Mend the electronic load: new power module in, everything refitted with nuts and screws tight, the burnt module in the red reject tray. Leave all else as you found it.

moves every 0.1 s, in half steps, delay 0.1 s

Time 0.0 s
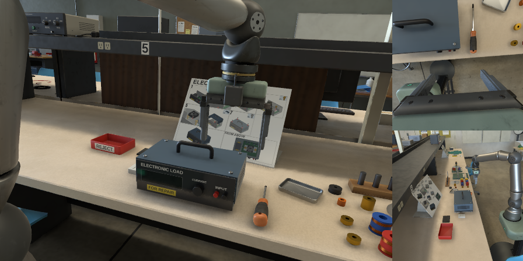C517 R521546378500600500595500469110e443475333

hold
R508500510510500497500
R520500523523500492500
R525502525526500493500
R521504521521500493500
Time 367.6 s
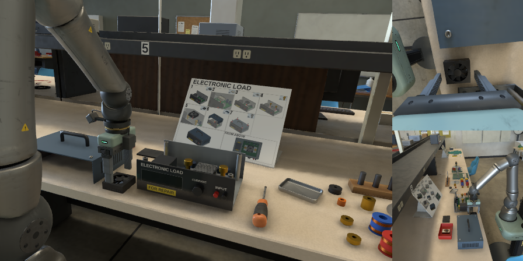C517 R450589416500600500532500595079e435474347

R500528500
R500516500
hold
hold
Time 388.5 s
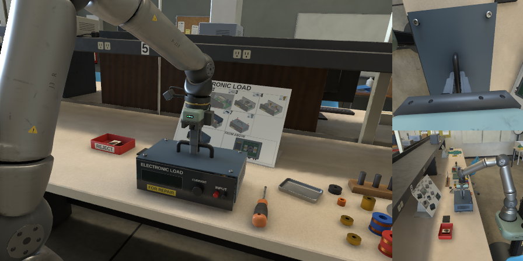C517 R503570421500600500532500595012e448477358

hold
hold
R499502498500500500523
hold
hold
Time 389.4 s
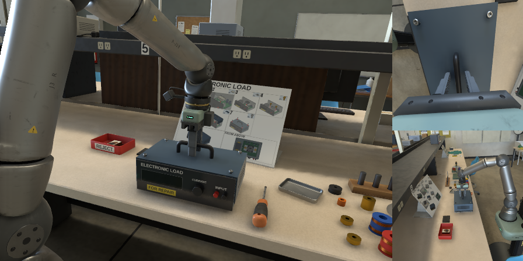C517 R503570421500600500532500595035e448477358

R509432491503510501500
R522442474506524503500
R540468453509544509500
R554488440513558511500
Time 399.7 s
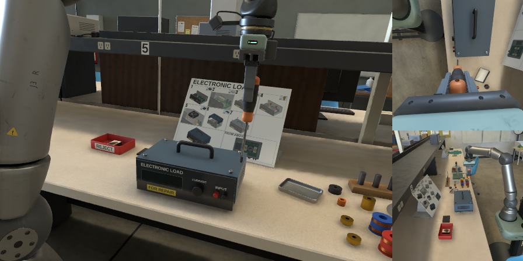C517 R529525392500600500519500598031e450476349

R483498511500440500500
R490500508500462500500
R496500505500482500500
R498500501500494500500
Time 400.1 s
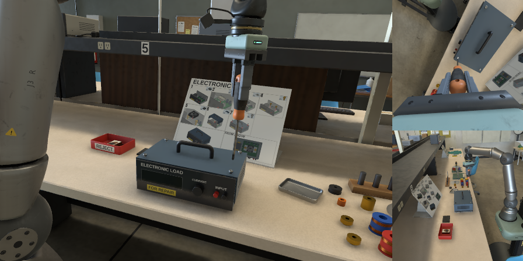C517 R525525395500600500472500596031e448475348

R500500500
hold
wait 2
R502500499
hold
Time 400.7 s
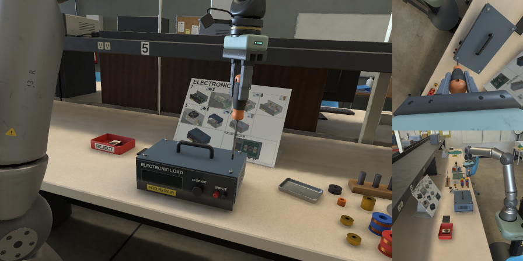C517 R525525395500600500469500595031e448475348

hold
hold
R500514500
R501526502
R501528502
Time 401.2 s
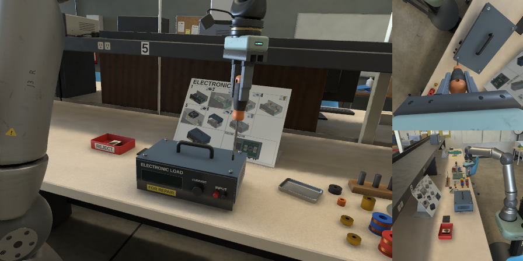C517 R525526395500600500469500595031e448475348

R500524500
R500520500
R500518500498508501500
R500512500500550500500
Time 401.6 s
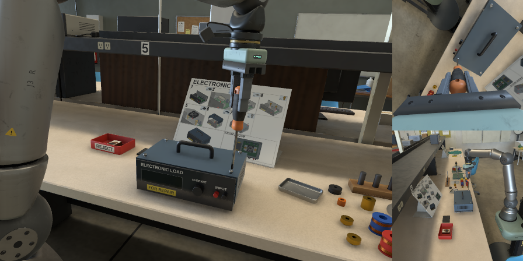C517 R526532395500600500469500595031e448475348

R500506500499594498500
R500504500499612498500
R500504500500616500500
R500504500500618500500
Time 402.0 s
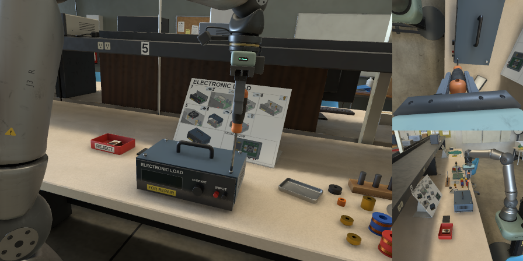C517 R525533395500600500526500596031e448475348

R500504500500618500500
R500504500500618500500
R500504500500618500500
R501504502498618501500
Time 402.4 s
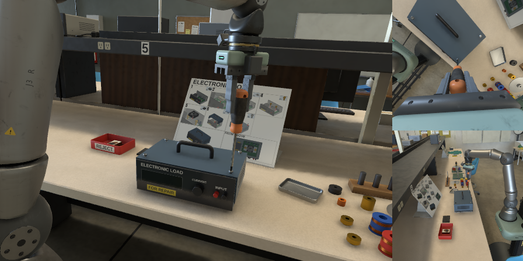C517 R525533395500600500592500540031e447475349

R501504502500618500500
R500504500500618500500
R500504500500618500500
R501504502500618500500
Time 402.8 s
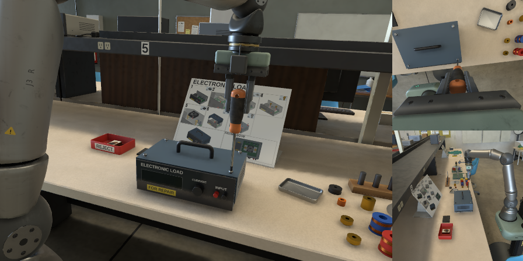C517 R525533395500600500589500454031e447475349

R501504502500618500500
R501504502500618500500
R501504502500618500500
R501504502500618500500
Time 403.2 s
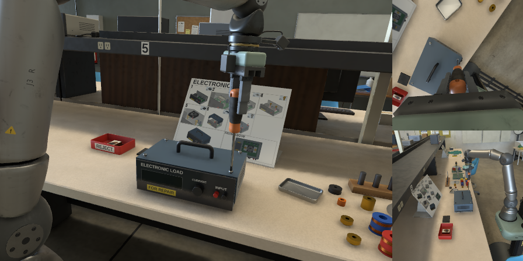C517 R525533395500600500521500402031e447476350

R502504499502618499500e494502510
R502504499502618499500
R501504502499616498500
R503504501500618500500
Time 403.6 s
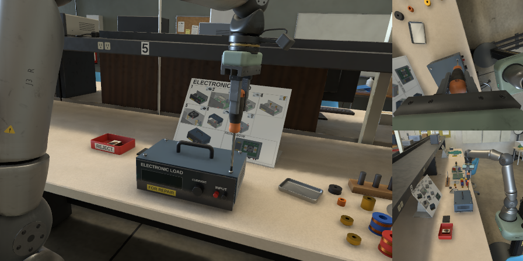C517 R525533395500600500437500422031e446476352

R502504499499618498500
R500504500499618498500
R500504500499610498500
R502504499500570500500
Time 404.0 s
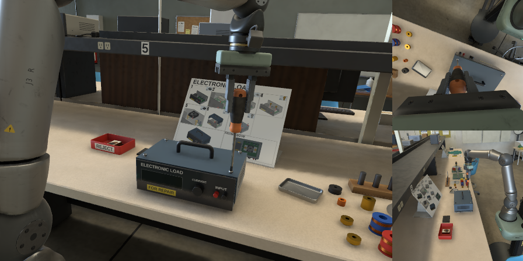C517 R525533395500600500400500500031e445476353

hold
R500504500499504498500
hold
hold
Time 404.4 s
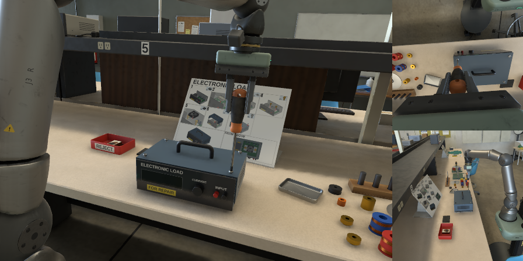C517 R525533395500600500405500530031e445476353

R503496501
R503490501500492500500
R502490499499450498500
R500494500499406498500
